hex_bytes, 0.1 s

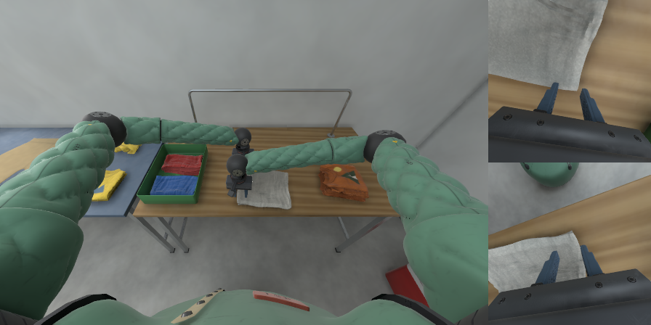R -17 677 428, 4 100 -1, -99 4 9, 42. L -1 680 610, 4 100 -1, -99 4 9, 42. Base. Head 0 46. Camera 730, 0 73 69, 100 0 0

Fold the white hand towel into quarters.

80D8008277FC7E68019F080C8018278008008009DB800800800800800
